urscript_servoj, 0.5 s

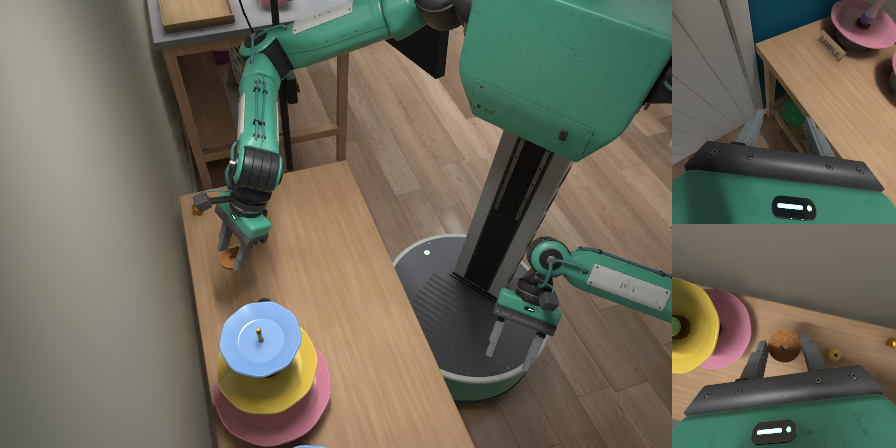R joints 47 52 -55 105 45 -82 -124, 634 -339 214, 41 -11 -91, -21 -98 2, 48. L joints 23 45 -73 130 -12 -91 -91, 436 194 120, 70 17 -70, 23 -97 -1, 59. Torso joints 744. Base. Camera 956 170 1051, -48 -37 -79, -62 79 1
servoj([0.8259, 0.9162, -0.9556, 1.8327, 0.7842, -1.4329, -2.1659]) # right
rq_move(144) # right
servoj([0.4021, 0.7794, -1.2766, 2.2620, -0.2059, -1.5918, -1.5964]) # left
rq_move(117) # left
set_torso([0.744])
set_base([0.000, 0.000, 0.0000])

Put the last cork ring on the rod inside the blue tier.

servoj([0.9995, 0.7556, -0.9771, 1.8129, 0.8696, -1.5524, -2.3214]) # right
rq_move(167) # right
set_base([0.000, 0.000, -0.0002])
